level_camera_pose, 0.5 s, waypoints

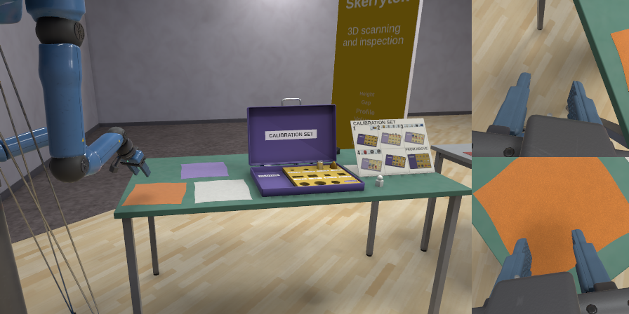R -404 463 1337, 21 82 54, 93 0 -36, 48. L -665 463 1439, 21 82 54, 93 0 -36, 44. Base. Camera 594, 0 29 96, 100 1 0
R399616584521582554593500464048 L334616610521582554593500464044 B500500500

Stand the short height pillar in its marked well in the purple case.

B517635385
